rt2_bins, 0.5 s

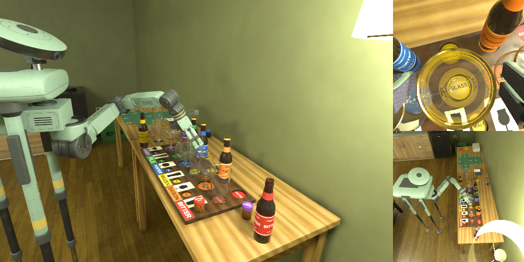R 764 8 198, 53 -4 -85, -11 -99 -2, 101. Base. Camera 446 -971 602, 29 90 -33, 95 -30 2

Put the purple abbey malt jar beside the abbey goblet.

0 128 128 141 126 128 128 40 128 128 128
